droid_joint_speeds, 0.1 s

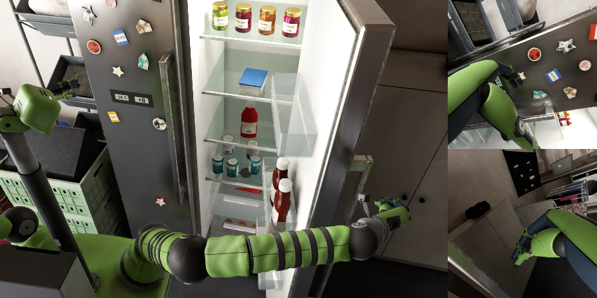R joints -9 -36 -72 79 14 39 1, 128 -888 1390, 84 -1 -54, 7 -99 12, 0, tips 15 34 146, 23 45 144, 6 44 144. L joints -20 -38 10 138 -39 4 132, 385 95 1511, 46 -88 10, -87 -43 25, 118, tips 15 27 141, 23 -110 144, 6 -110 144. Torso joints 541. Camera -575 -543 2161, 74 10 -66, 14 -99 1

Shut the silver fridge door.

[0.01, 0.00, 0.02, 0.04, 0.02, -0.05, 0.03, 1.00, 0.000, 0.000, 0.000, 0.000, 0.000, 0.000, 0.000, 0.000, 0.000, 0.00, 0.00, 0.00, 0.00, 0.00, 0.00, 0.00, 0.00, 0.000, 0.000, 0.000, 0.000, 0.000, 0.000, 0.000, 0.000, 0.000, 0.000]
